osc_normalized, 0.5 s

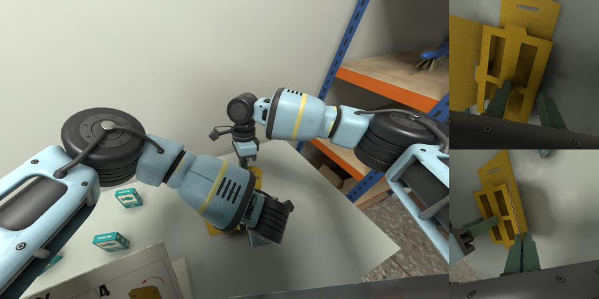R 501 -95 142, -24 -3 -97, 97 8 -24, 1. L 377 -98 44, 37 3 -93, -93 -8 -37, 40. Base. Camera 174 -7 561, 72 -6 -69, -8 -100 0

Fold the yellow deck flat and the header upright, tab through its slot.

[-0.002, -0.001, 0.002, 0.000, 0.000, 0.000, 1.00, 0.013, 0.003, -0.006, 0.000, 0.000, 0.000, 0.28, 0.000, 0.000, 0.000]
